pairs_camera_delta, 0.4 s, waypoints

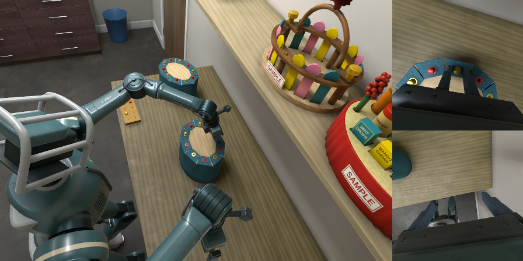R 16 267 641, -7 61 79, 33 76 -56, 110. L 95 23 1133, 24 50 83, 34 76 -55, 26. Base. Camera 1080, 7 -61 -79

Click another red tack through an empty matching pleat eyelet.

L: position x=-9 y=-26 z=-19 rotation rx=+0.3 ry=-2.3 rz=-2.9 | base forward=+0 left=+0 turn_left=+0.0
